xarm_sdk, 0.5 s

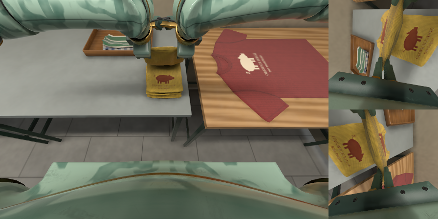R 563 -65 999, 61 -1 -80, 80 -1 61, 7. L 566 65 996, 60 -1 -80, -80 0 -60, 7. Base. Head 0 63. Camera 165 0 1269, 45 0 -89, 0 -100 0
right.set_servo_cartesian([563.2, -65.3, 998.6, 142.7, 0.2, 89.2])
right.set_gripper_position(53)
left.set_servo_cartesian([566.5, 65.1, 996.2, -143.4, -0.3, -90.3])
left.set_gripper_position(54)
base.move(0.0, 0.0, 0.0)
head.move(0.0, 62.9)

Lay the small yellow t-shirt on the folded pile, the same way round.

right.set_servo_cartesian([526.3, -65.6, 960.3, 132.4, 0.6, 89.2])
right.set_gripper_position(31)
left.set_servo_cartesian([528.4, 65.0, 957.7, -133.4, 0.1, -90.4])
left.set_gripper_position(31)
base.move(0.0, -0.1, 0.0)
